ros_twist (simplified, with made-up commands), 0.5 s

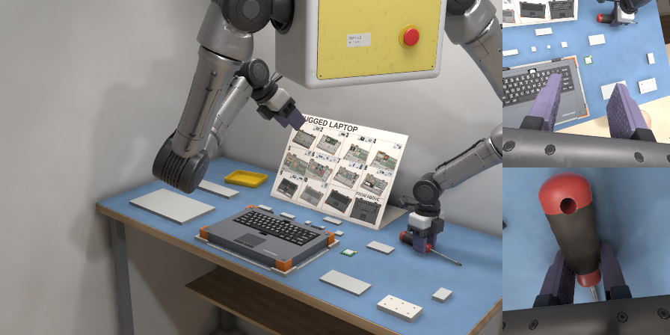R 176 -334 15, 0 0 -100, 32 -95 0, 30. L 300 18 381, 0 -66 -75, -98 -14 13, 52. Base. Camera -1154 623 829, 89 -30 -34, -32 -95 -1

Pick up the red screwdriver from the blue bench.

right_twist: {linear: {x: 0.039, y: 0.072, z: 0.116}, angular: {x: 0.21, y: -0.14, z: 0.34}}
right_gripper: {position: 0.000}
left_twist: {linear: {x: 0.000, y: -0.021, z: -0.025}, angular: {x: -0.02, y: 0.01, z: 0.00}}
left_gripper: {position: 0.052}
cmd_vel: {linear: {x: 0.000, y: 0.000}, angular: {z: 0.000}}
